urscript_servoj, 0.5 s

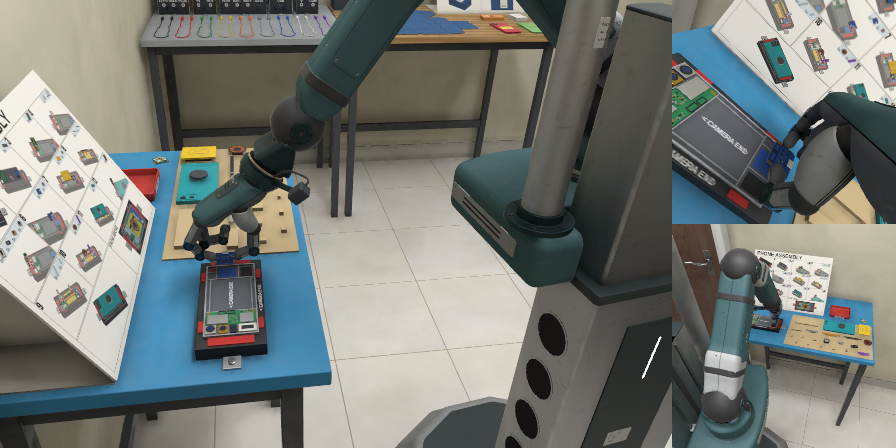R joints -83 35 110 -2 0, 116 570 41, 0 0 -100, 13 99 0, 14, tips 18 25 107, 17 66 108, 7 43 68. Torso joints 600. Base. Camera -597 629 542, 81 -26 -53, -29 -96 3
servoj([-1.4453, 0.6123, 1.9229, -0.0388, 0.0048])
rq_move(217)
set_thumb([0.018, 0.025, 0.107])
set_index([0.017, 0.066, 0.108])
set_middle([0.007, 0.043, 0.068])
set_torso([0.600])
set_base([0.000, 0.000, 0.0000])

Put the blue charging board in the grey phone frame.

servoj([-1.4546, 0.6510, 1.9216, -0.0759, 0.0052])
rq_move(225)
set_thumb([0.017, 0.027, 0.106])
set_index([0.017, 0.062, 0.107])
set_middle([0.007, 0.043, 0.069])
set_base([0.000, 0.000, 0.0002])
